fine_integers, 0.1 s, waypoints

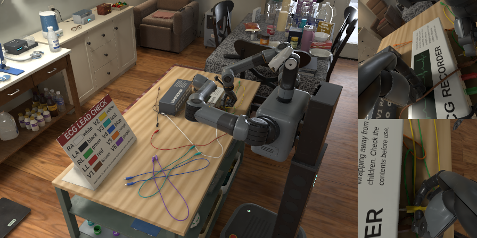R 468 -312 32, 14 46 -87, -40 -78 -48, 0, tips 15 35 108, 25 54 110, 6 45 64, -14 43 56. L 574 -202 100, 0 0 -100, -50 87 0, 0, tips 15 -45 122, 24 -49 124, 6 -50 124, -13 -48 121. Base. Camera -229 1270 1129, 45 -69 -57, -84 -55 0
46781,-31173,3156,-25710,5849,-502,0,1459,3458,10754,2454,5401,10964,560,4514,6354,-1359,4308,5620,57384,-20170,10036,8087,-30297,51,0,1467,-4459,12195,2365,-4906,12426,560,-4964,12421,-1262,-4773,12102,0,0,0

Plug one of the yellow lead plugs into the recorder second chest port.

47836,-30959,2956,-25673,5797,-753,0,1770,4240,10423,2354,4490,10387,560,4518,6331,-1350,4317,5623,57103,-20106,8864,8062,-30209,-141,0,2055,-6921,10981,2184,-3230,11584,560,-4065,11979,-1298,-4763,12103,8,0,9
